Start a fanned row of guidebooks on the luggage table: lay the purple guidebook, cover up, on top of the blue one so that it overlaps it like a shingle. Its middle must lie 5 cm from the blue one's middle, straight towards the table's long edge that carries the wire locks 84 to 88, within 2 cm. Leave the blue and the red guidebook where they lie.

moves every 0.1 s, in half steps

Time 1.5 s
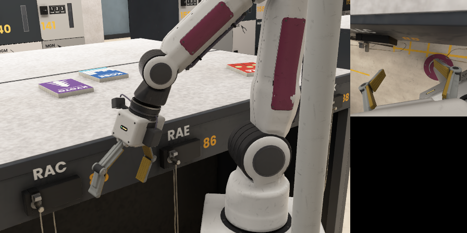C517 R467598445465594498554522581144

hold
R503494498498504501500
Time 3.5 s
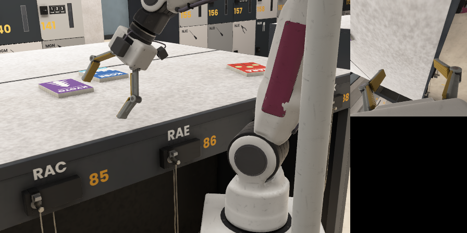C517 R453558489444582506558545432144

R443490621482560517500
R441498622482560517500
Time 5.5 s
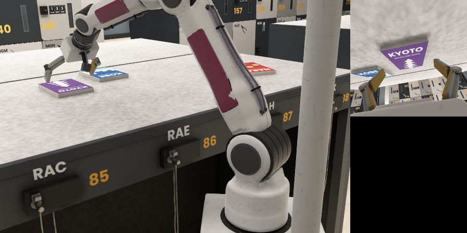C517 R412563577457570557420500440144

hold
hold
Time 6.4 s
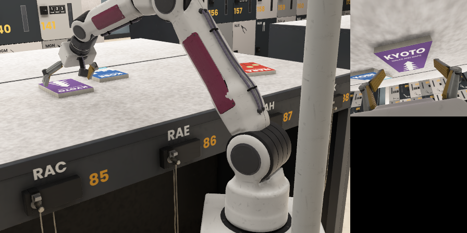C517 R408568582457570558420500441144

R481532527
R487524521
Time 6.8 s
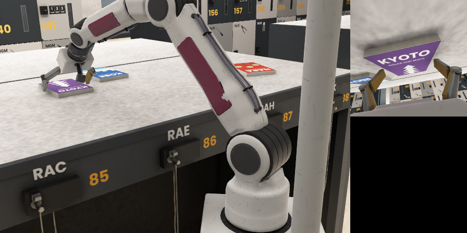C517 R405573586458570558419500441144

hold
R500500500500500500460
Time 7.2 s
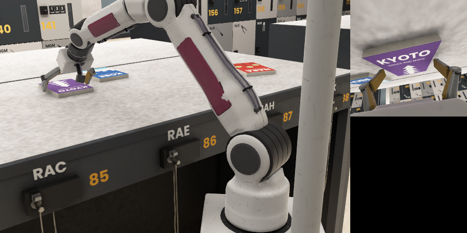C517 R405573586457569558419500441137

R500500500500500500460
R500500500500500500490
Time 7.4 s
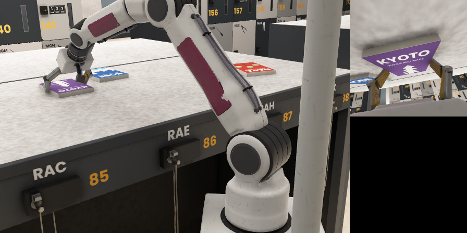C517 R405573586457569558419500441124

R500500500500500500490
R500500500500500500490
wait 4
R500488500
R500474500
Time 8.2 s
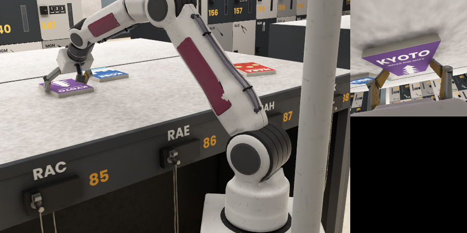C517 R405573586457569558419500441124

R507450508
R512434516
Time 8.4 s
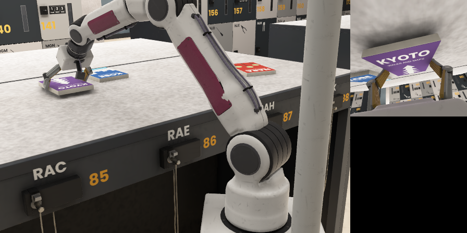C517 R405569587457570558419500441124

R517444522
R517464522
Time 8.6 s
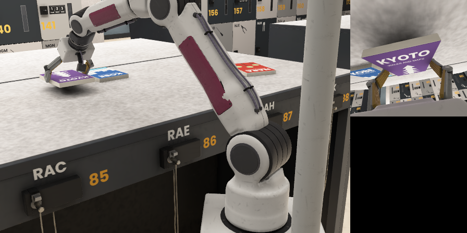C517 R407564589457570558419500441124

R514486517
hold
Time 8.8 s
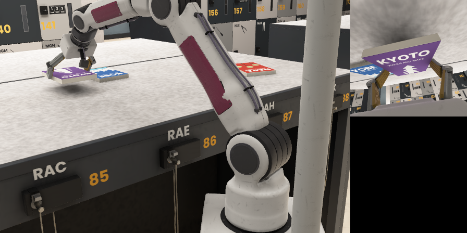C517 R408562590457570558419500441124

hold
R500498500
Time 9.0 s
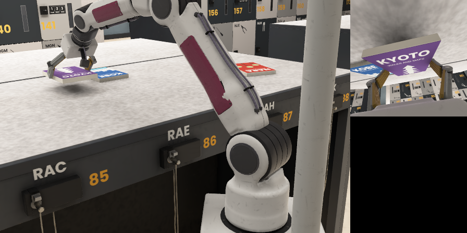C517 R409562591457569558419500441124

hold
R501498502
R507498508
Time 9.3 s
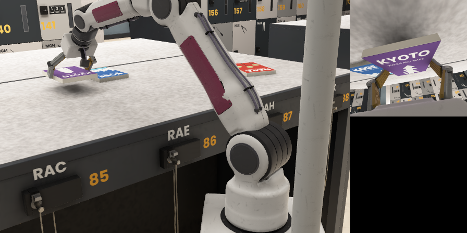C517 R409562591457569558419500441124

R516498521
R532496544
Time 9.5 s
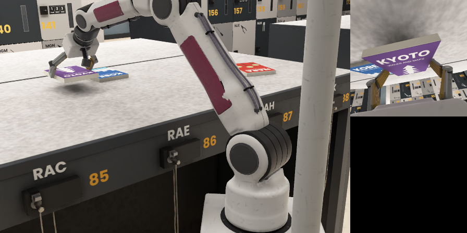C517 R410562593457569558419500441124

R550496566
R564496583
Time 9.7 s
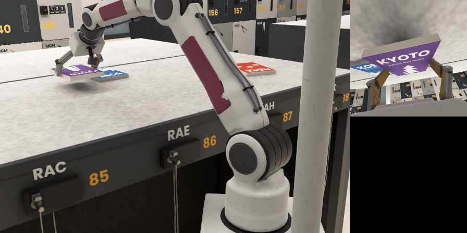C517 R415562599457570558419500441124

R573496594
R577496601
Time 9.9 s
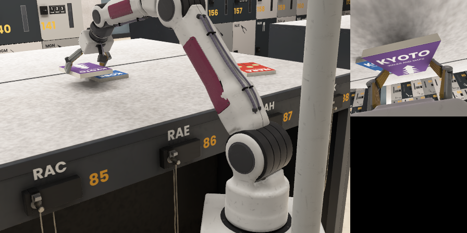C517 R421561608457570558419499441124

R577500601502500499500
R575504598
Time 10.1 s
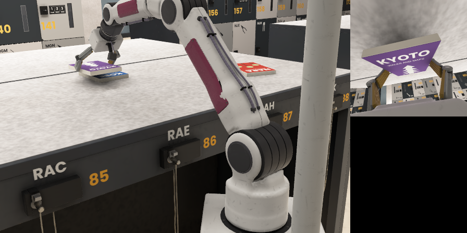C517 R428561617457570558419500441124

R571510591503498501500
R555522572
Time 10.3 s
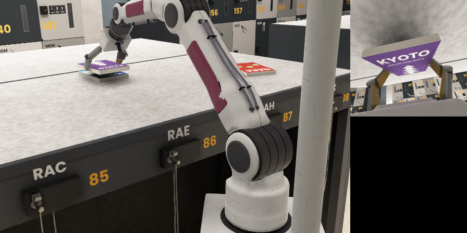C517 R434563625457569558420500440124

R539532551
R520534527
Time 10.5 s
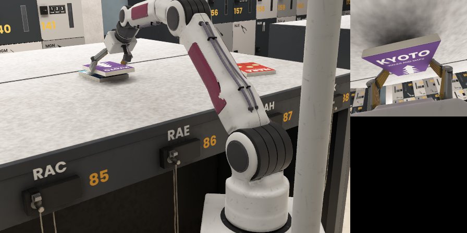C517 R437566629456569558420500440124

R510528510
R503516501
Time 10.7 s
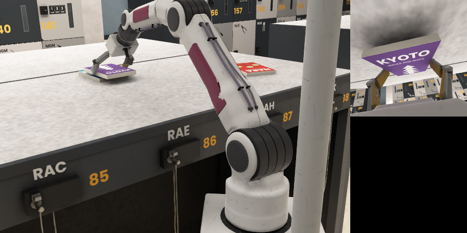C517 R438568630456569558420500440124

hold
R500500500
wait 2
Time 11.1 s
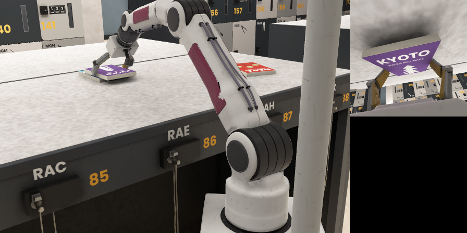C517 R438569630457569558420500440124

R500500500499500498519
hold
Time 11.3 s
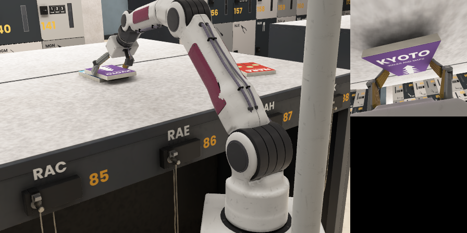C517 R438569630457569558420500440124

R500500500500500500500
hold
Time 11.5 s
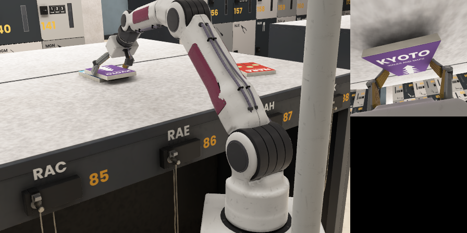C517 R438569630457569558420500440130

hold
hold
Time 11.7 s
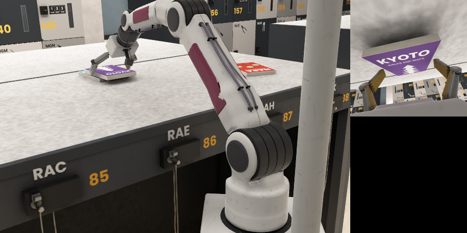C517 R438569630457569558420500440143

R502496496
R507486489
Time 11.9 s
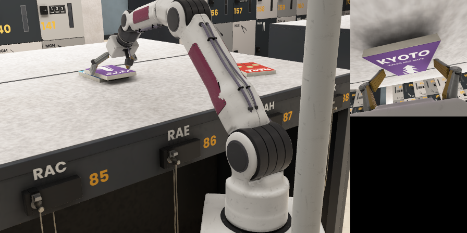C517 R438568629457569558420500440143

R516464477
R530440460
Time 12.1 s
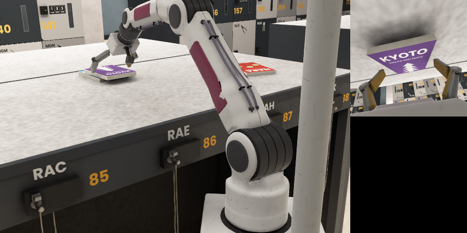C517 R440565627457569558420500440143

R540422449
R543414443
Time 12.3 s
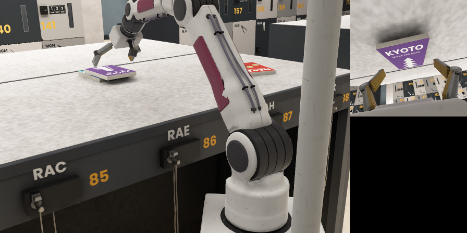C517 R443558622456569558420500440143

R539424447
R528440461
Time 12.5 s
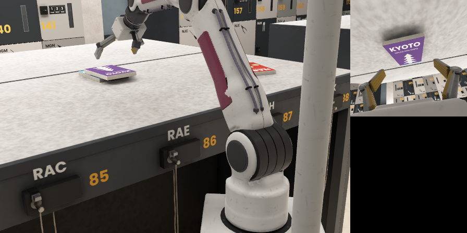C517 R447551618456569558420500440143

R518464476
hold
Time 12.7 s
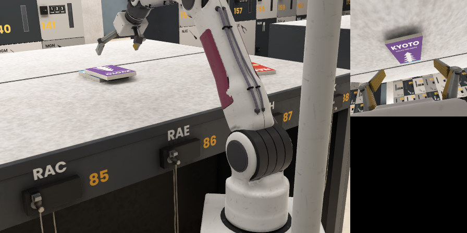C517 R448548616457569558420500440143

hold
hold
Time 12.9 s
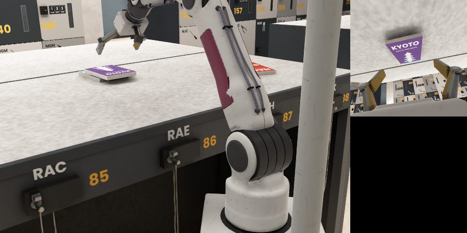C517 R448548616457569558420500440143

hold
hold
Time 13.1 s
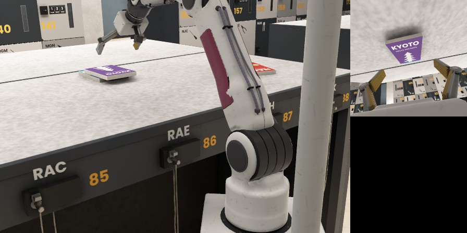C517 R448548616457569558420500440143

hold
hold
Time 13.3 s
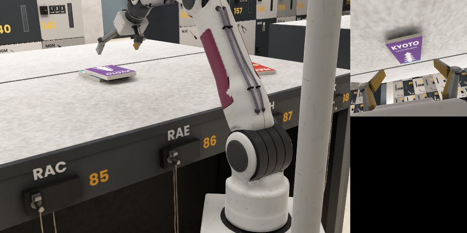C517 R448548616457569558420500440143

hold
hold
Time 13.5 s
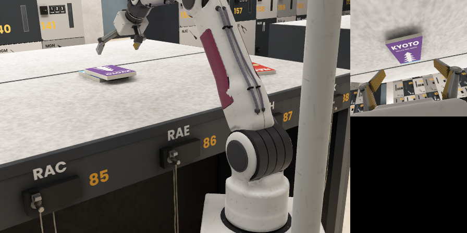C517 R448548616457569558420500440143

done
